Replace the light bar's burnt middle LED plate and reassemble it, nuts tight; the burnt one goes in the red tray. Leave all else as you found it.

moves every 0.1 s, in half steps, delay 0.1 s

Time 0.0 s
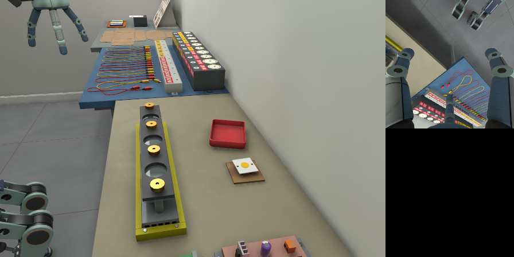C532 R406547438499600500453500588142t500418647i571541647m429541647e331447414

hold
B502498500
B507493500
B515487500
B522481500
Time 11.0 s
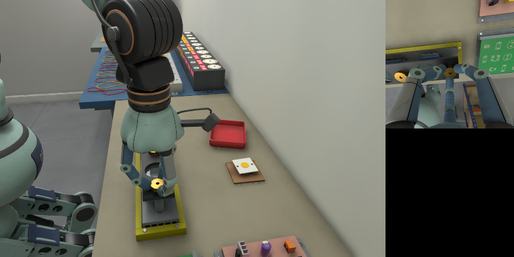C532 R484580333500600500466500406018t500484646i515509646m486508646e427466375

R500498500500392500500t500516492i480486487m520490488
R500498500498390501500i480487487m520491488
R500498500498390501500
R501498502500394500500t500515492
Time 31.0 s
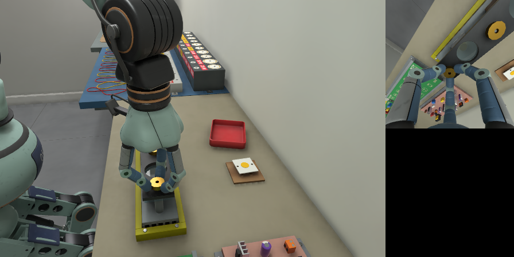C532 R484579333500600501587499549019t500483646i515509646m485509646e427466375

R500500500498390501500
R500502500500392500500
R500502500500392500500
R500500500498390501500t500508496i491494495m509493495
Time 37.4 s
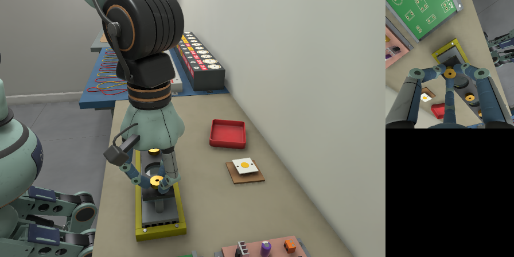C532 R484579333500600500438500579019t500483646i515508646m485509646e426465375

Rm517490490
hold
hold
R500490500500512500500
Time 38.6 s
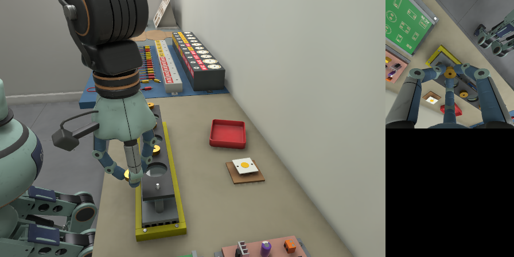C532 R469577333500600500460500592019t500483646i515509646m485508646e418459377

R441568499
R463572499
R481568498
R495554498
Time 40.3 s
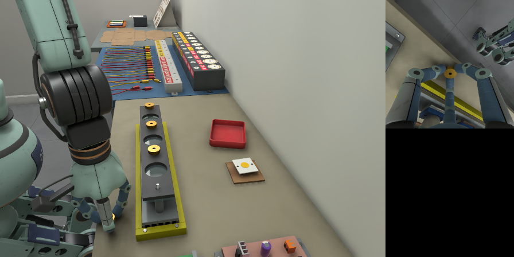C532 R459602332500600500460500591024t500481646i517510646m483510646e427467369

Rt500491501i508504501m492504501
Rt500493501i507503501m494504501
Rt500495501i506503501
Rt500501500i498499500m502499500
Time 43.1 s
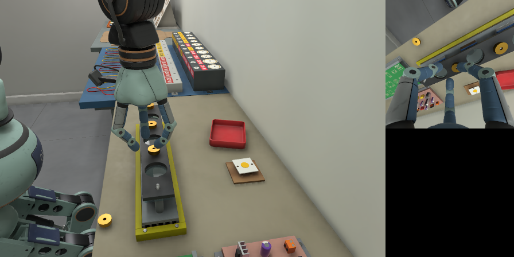C532 R478573357500600500586500550033t500475647i521512646m479512646e416457389

R504502507502608499500
R501502502502610499500
R500500500502610499500
R500500500502610499500
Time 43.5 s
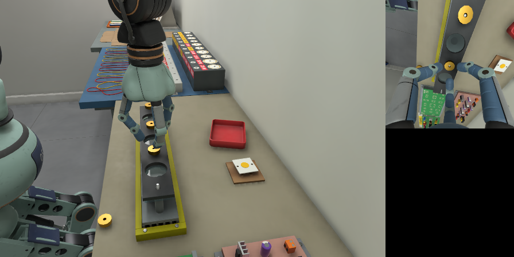C532 R479573359500600500596500472033t500475647i521512646m479512646e417457389

R500500500500606500500
R500500500500606500500
R500500500500608500500
R500500500502610499500
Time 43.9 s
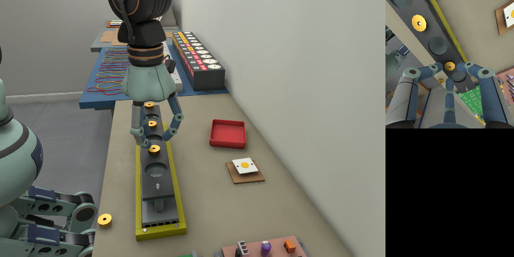C532 R479573359500600500546500411033t500475647i521512646m479512646e417457389

R500500500501610497500
R500500500500610500500
R500500500500606500500
R500500500500608500500
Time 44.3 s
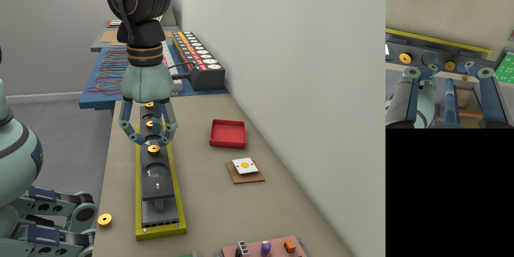C532 R479573359500600500466500406033t500475647i521512646m479512646e417457389

R500500500502608499500
R500500500502610499500
R500504500500610500500
R500510500500608500500
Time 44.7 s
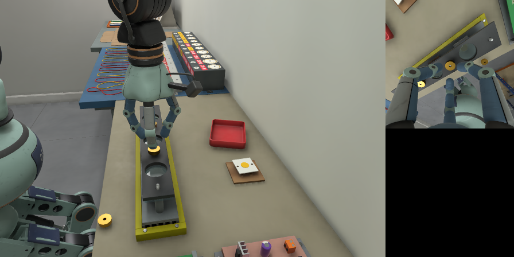C532 R479573359500600500413500451033t500475647i521512646m479512646e417457389

R500512500500594500500
R500512500500568500500
R500508500500540500500
R500504500500518500500
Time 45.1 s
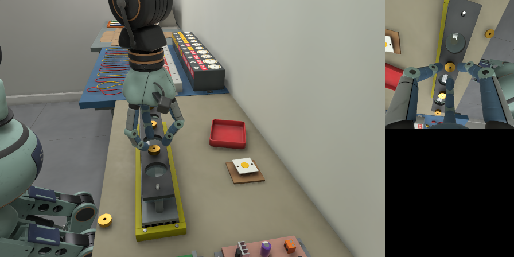C532 R479575359500600500402500520033t500475647i521512646m479512646e418458388

R500500500
hold
hold
hold
R500508500500498500500
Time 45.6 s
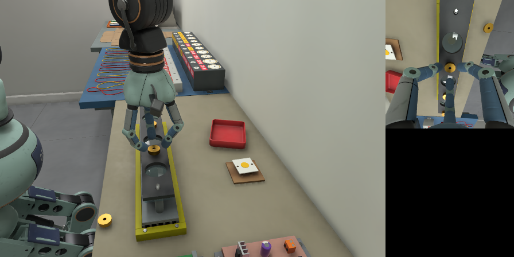C532 R479575359500600500403500524033t500475647i521512646m479512646e418458388

R499514498
R499518498
R500518500
R500514500
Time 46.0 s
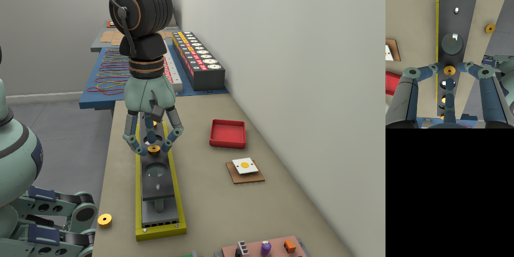C532 R479578359500600500403500524033t500475647i521512646m479512646e419459388

R500506500t500505500i496498500m504498500
R500502500
Rt500505500i496498500m504498500
Rt500505500i496498500m504498500
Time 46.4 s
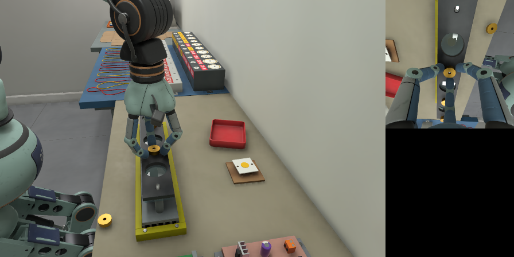C532 R479580359500600500403500524025t500480647i518511646m482510646e421459387

Rt500505500i496498500m504498500
Rt500501500i496498500m504497500
Rt500505498i495497498m505497498
Rt500514492i484490490m516490490
Rt500523487i474485482m526485481
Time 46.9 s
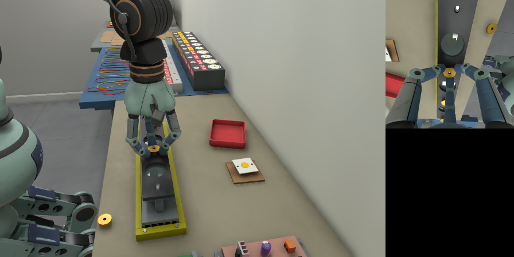C532 R479580359500600500403500524019t500482647i515509646m485509647e421459387

Rt500525485i472483479m528483478
Rt500524486i473483480m527483480
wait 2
Rm526482480
R500498500500492500500
R500498500500452500500
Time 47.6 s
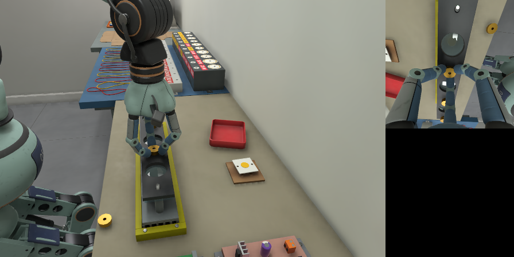C532 R479580359500600500403500523017t500483646i514509646m486509646e421459387

R500498500500408500500
R500498500500388500500
R500498500500384500500
R500498500500384500500i475482480
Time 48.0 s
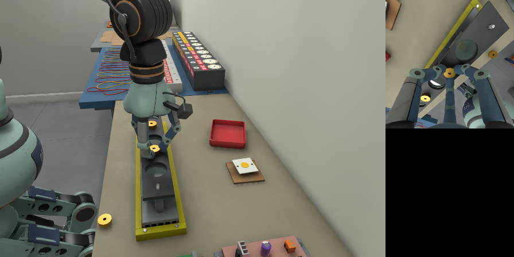C532 R479580359500600500415500448017t500483646i514510646m486509646e421459387

R500498500500394500500
R500498500500434500500
R501498502500476500500
hold
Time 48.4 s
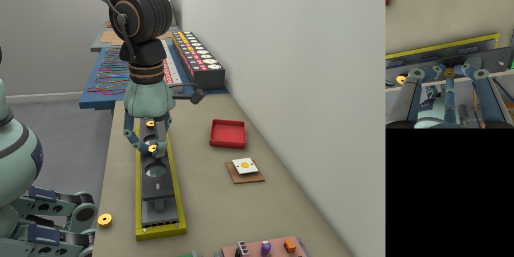C532 R479580359500600500452500413017t500484646i514510646m486509646e421459387

hold
R500498500498456501500t500522488i476482482m524483482
R500498500498410501500t500520489i479483484m522484484
R501498502500394500500t500519490i480484486m521485486
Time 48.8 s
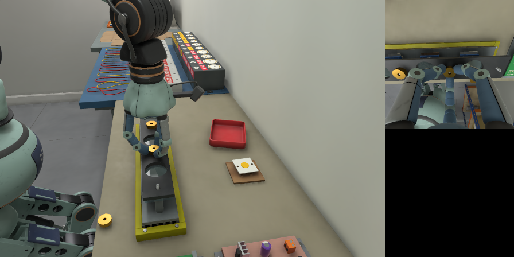C532 R479580359500600500483500402018t500483646i514509646m486509646e421459387

R500498500500392500500i481484487m520485487
R500498500500392500500t500518491i482485487m519486487
R501498502498392501500i483485488m518486488
R500498500498392501500t500517492
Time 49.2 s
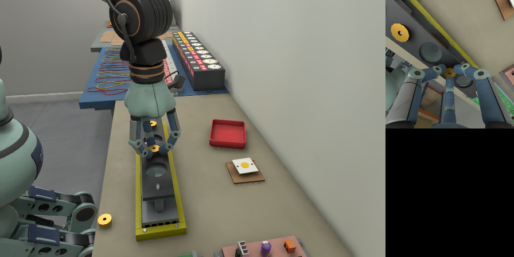C532 R479580359500600500560500420018t500483646i514509646m485509646e421459387

R498498501500392500500m518487488
R498500501500394500500i484486488
R498500501498394501500i484486489
R498498501498390501500m517487489
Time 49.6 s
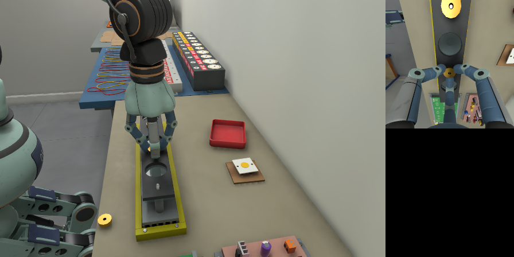C532 R479580359500600500598500479018t500483647i514509646m485509646e420459387

R498498501500392500500
R498498501500394500500
R500498500498390501500
R500500500498392501500
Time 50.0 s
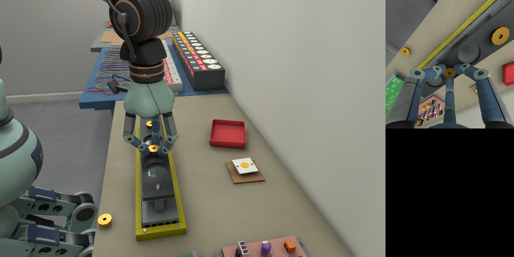C532 R479580359500600500575500566018t500483647i514509646m485509646e420459387

R500498500500394500500
R500498500500392500500
R500500500500392500500
R500498500498392501500
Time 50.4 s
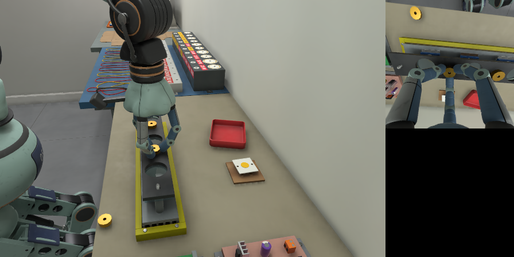C532 R479580359500600500505500600018t500483647i514509646m485508646e420459387

R500498500498392501500t500513494i488490492m513490492
R500500500500390500500t500504498i496496498m505496498
R500500500500398500500t500499500i501500500m499500500
R500498500500438500500t500497500i502501500m497502500
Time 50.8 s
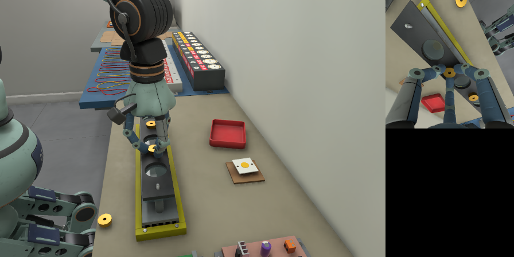C532 R479580359500600500432500573020t500481647i515509646m485509646e420459387

R500500500500476500500t500495500i504502500m496502500
Rt500494500i506503500m494503500
Rt500496500m496502500
Ri503501500
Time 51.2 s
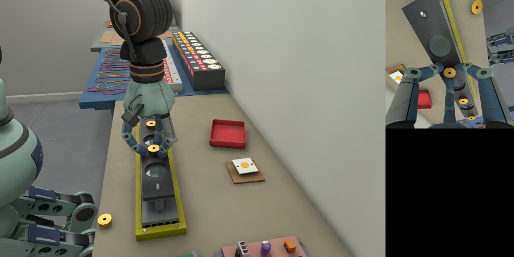C532 R479580359500600500424500566032t500475647i521512646m479512646e420459387

hold
R500500500500510500500
R500500500500550500500
R500500500500594500500
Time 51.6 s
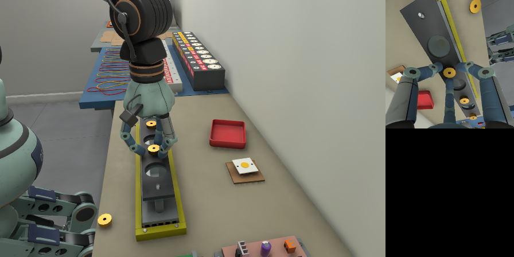C532 R479580359500600500436500577033t500475647i522512646m479512646e420459387

R500500500502614499500
R500500500502616499500
R500500500500618500500
R502500499500620500500
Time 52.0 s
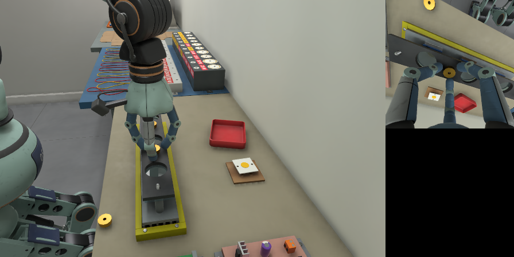C532 R479580359500600500518500598033t500475647i522512646m479512646e420459388

R502500499500618500500
R500500500502618499500
R500500500502620499500
R500500500500618500500
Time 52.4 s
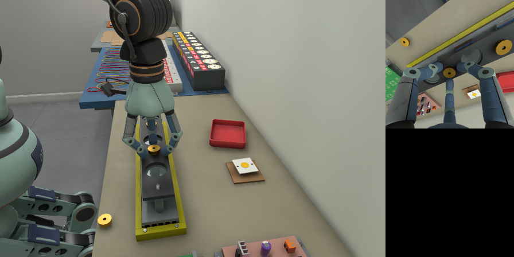C532 R479580359500600500588500548033t500475647i522512646m479512646e420459387

R500500500500620500500
R500500500502620499500
R500500500502616499500
R500500500502618499500
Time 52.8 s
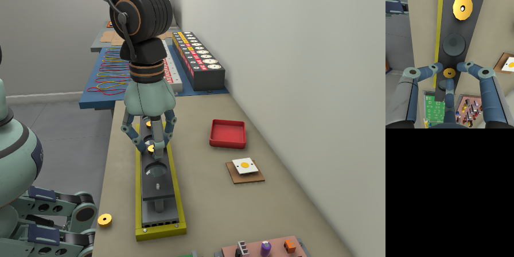C532 R479580359500600500592500462033t500475647i522512646m479512646e420459387

R500500500502620499500
R499500498500620500500
R499500498500620500500
R500500500502620499500
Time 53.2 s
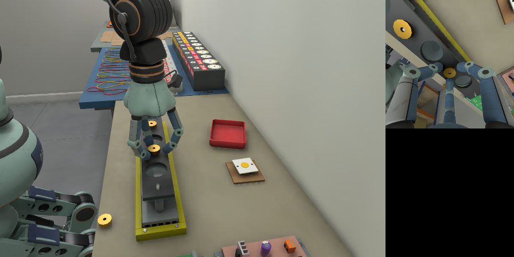C532 R479580359500600500528500404033t500475647i522512646m479512646e420459387

R500500500502620499500
R500500500500620500500
R500500500500618500500
R500500500500616500500
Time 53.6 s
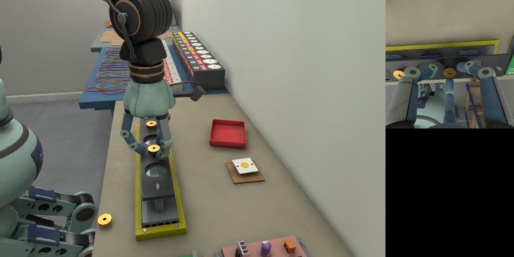C532 R479580359500600500442500418033t500475647i522512646m479512646e420459387

R500500500502618499500
R500500500502620499500t500506499i496498500m504498500
R500500500500618500500
R500500500500610500500t500505500
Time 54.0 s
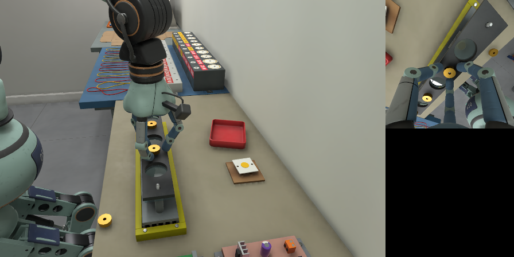C532 R479580359500600500400500494027t500479646i519511646m481511646e420459387

R500500500500568500500t500504500i496498500m504498500
R500500500500516500500t500504500i496498500m504498500
R500500500500454500500t500499500
R500500500498406501500t500501500i499500500m501499500
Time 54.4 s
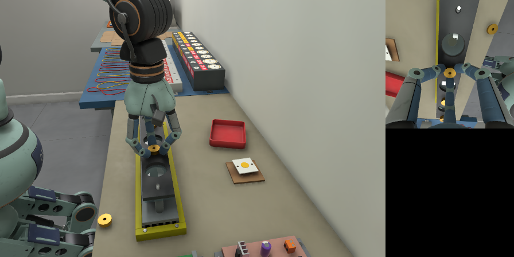C532 R479580359500600500400500510022t500481647i516510647m483509647e420459387

R500502500498386501500t500507497i493495496m508496496
R500502500500382500500t500513494i487491492m515492491
R500500500500382500500t500516492i482488489m520490488
R500500500500382500500
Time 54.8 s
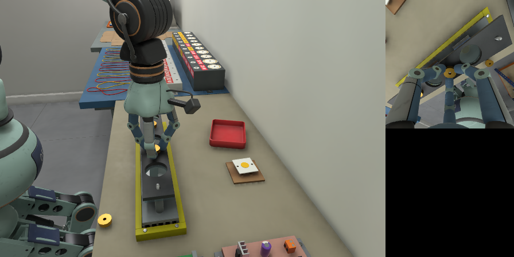C532 R479580359500600500429500430019t500483646i515509646m484508646e420459387

R500498500500380500500i483489490m519492490
R502498499498382501500m518492490
R502500499498382501500
R502498499500380500500
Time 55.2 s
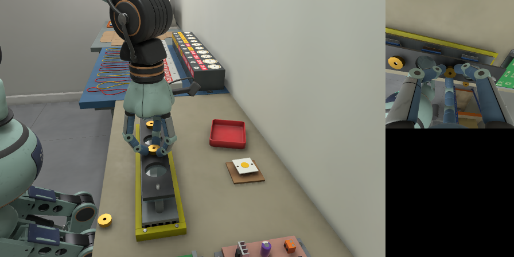C532 R479580359500600500511500401018t500483646i515509646m485508646e421459387

R502498499500382500500
R502500499500384500500
R502498499500380500500
R500498500500382500500
